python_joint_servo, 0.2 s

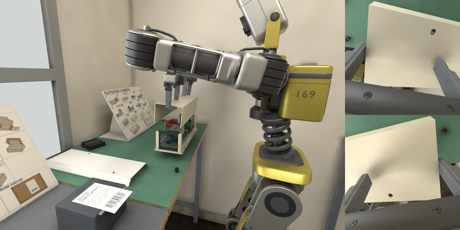R joints 98 57 -82 108 -77 91 43, 428 -213 249, 6 19 -98, 17 -97 -18, 102. L joints 101 31 -85 113 -82 87 92, 387 44 248, 12 -15 -98, 14 -98 17, 103. Torso joints 460. Base. Camera 49 733 368, 43 -87 -23, -90 -44 2
right.servo_j([1.707, 0.998, -1.440, 1.884, -1.352, 1.591, 0.752])
right.gripper.move(0.102)
left.servo_j([1.770, 0.538, -1.482, 1.974, -1.435, 1.512, 1.608])
left.gripper.move(0.103)
torso.move(0.460)
base.move(0.000, 0.000, 0.000)

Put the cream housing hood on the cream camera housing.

right.servo_j([1.660, 0.997, -1.441, 1.916, -1.377, 1.532, 0.768])
right.gripper.move(0.100)
left.servo_j([1.734, 0.553, -1.503, 2.006, -1.485, 1.462, 1.618])
left.gripper.move(0.100)
torso.move(0.465)
